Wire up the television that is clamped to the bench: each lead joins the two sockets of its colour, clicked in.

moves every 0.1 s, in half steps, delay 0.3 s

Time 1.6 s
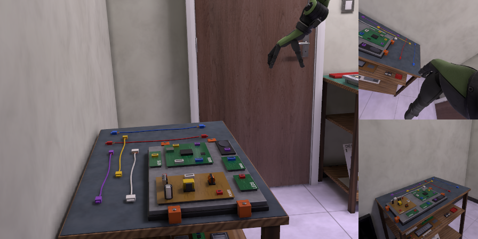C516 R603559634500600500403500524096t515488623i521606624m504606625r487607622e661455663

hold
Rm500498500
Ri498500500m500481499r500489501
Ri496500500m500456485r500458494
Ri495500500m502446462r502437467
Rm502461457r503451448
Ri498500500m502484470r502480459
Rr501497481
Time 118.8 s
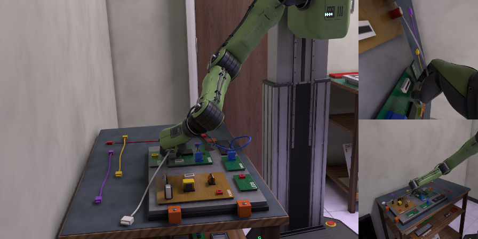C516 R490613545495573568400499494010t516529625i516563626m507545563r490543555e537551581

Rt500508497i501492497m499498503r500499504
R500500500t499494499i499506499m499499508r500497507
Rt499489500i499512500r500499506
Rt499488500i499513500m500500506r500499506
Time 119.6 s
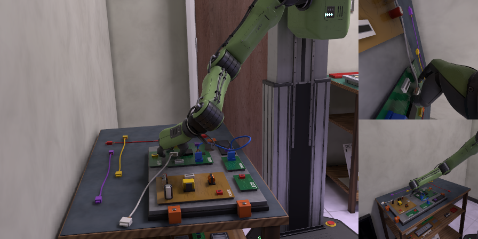C516 R490612545495573568400499494027t515518624i515577625m506543573r490540565e537550581

hold
R502498498
R502494496
R501486492
R502474484
R503462478
R503454472
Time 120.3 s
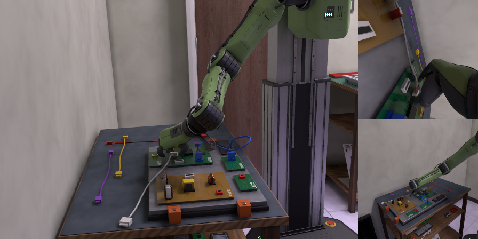C516 R490612544495573568400499494027t515518624i515576625m506544574r490540566e536550580

R503456474498500500500
R503464478
R501476488
hold
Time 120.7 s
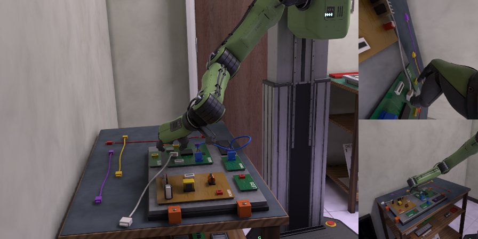C516 R490604540495573568400499494027t515518624i515576625m506544574r490540566e535547578

hold
R500500500
hold
R500504504498510500500
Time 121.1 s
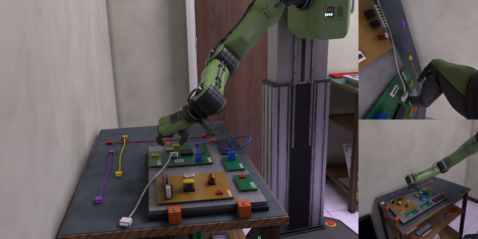C516 R491600537495574567400499494027t515518624i515576625m506544574r490540566e535546577

R496516516496534504500
R493528523496546504500
R495538530500536500500
R497540530502520496500
R499536528503512494500
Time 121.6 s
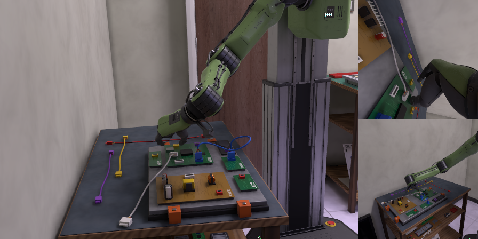C516 R490602539504575566400498509027t515518624i515576625m506544574r490540566e537545572

R501530522502506496500
R502524516
R501518512500500500500
R499512508
